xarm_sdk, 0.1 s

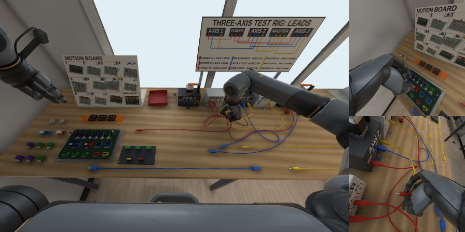R 528 -277 55, 21 31 -93, -35 -86 -37, 0, tips 17 35 107, 25 56 109, 6 45 63, -14 43 57. L 422 401 284, -2 -25 -97, -41 -88 23, 20, tips 16 -28 124, 25 -65 124, 6 -65 124, -13 -41 66. Base. Camera 126 1 559, 62 0 -78, 1 -100 0
right.set_servo_cartesian([528.3, -276.6, 55.5, -158.4, -4.4, -24.0])
right.set_gripper_position(0)
right.move_thumb(16.8, 35.1, 107.4)
right.move_index(24.8, 56.0, 109.0)
right.move_middle(5.6, 45.0, 63.0)
right.move_ring(-13.5, 42.6, 56.6)
left.set_servo_cartesian([421.8, 401.1, 283.7, 166.4, -5.1, -23.9])
left.set_gripper_position(175)
left.move_thumb(16.3, -28.4, 124.0)
left.move_index(25.1, -64.6, 124.3)
left.move_middle(5.6, -64.6, 124.3)
left.move_ring(-13.2, -40.7, 66.3)
base.move(0.0, 0.0, 0.0)

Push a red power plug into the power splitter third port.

right.set_servo_cartesian([528.4, -276.4, 55.6, -158.4, -4.4, -23.9])
right.set_gripper_position(4)
right.move_thumb(18.7, 40.4, 105.0)
right.move_index(23.7, 50.0, 106.0)
right.move_middle(5.6, 45.0, 62.9)
right.move_ring(-13.4, 42.6, 56.6)
left.set_servo_cartesian([421.7, 400.8, 284.0, 166.4, -5.2, -23.9])
left.move_thumb(16.4, -28.5, 124.0)
left.move_index(25.5, -65.3, 124.4)
left.move_middle(5.6, -65.3, 124.4)
left.move_ring(-13.4, -40.8, 65.8)
base.move(-0.1, 0.0, 0.0)
